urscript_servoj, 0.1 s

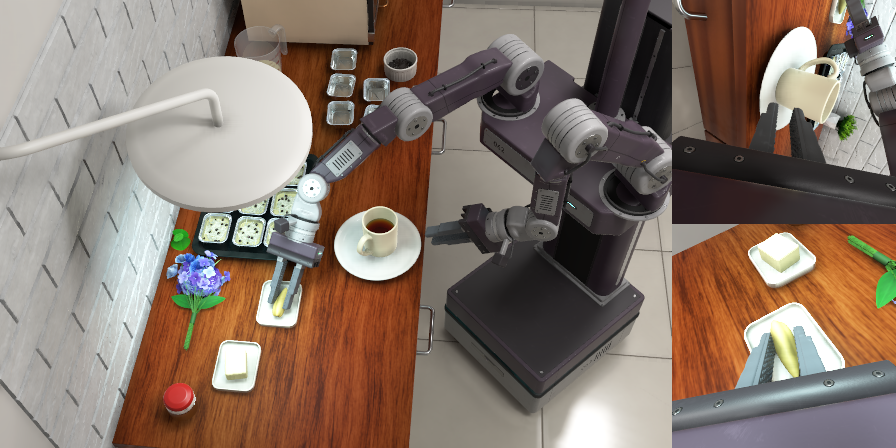R joints 7 82 36 58 30 -77, 762 -165 25, 69 34 -64, 45 -90 0, 26. L joints -12 40 142 137 60 -91, 415 -48 82, 48 -70 -53, 30 -44 85, 17. Torso joints 587. Camera 1184 741 1623, -32 -50 -80, -79 61 -6
servoj([0.1273, 1.4228, 0.6366, 1.0122, 0.5270, -1.3492]) # right
rq_move(195) # right
servoj([-0.2171, 0.6942, 2.4780, 2.3949, 1.0406, -1.5954]) # left
rq_move(215) # left
set_torso([0.587])

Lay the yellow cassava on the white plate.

servoj([0.1315, 1.3561, 0.7146, 1.0314, 0.5279, -1.3761]) # right
rq_move(197) # right
servoj([-0.2175, 0.6937, 2.4795, 2.3961, 1.0414, -1.5970]) # left
